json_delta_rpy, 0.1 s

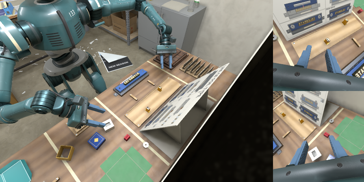R 548 -143 1016, 47 59 -66, 78 -62 0, 55. L 524 340 968, 52 -49 -70, -68 -74 1, 37. Base. Camera 855 -267 1534, -44 47 -76, 73 69 0

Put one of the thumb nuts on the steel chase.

{"right": {"position": {"x": 20.7, "y": 8.5, "z": -13.9}, "rotation": {"roll": 0.1, "pitch": -0.1, "yaw": -1.7}, "grip": 0.39}, "left": {"position": {"x": 18.0, "y": 21.4, "z": -3.2}, "rotation": {"roll": 0.5, "pitch": 0.7, "yaw": 6.7}}}
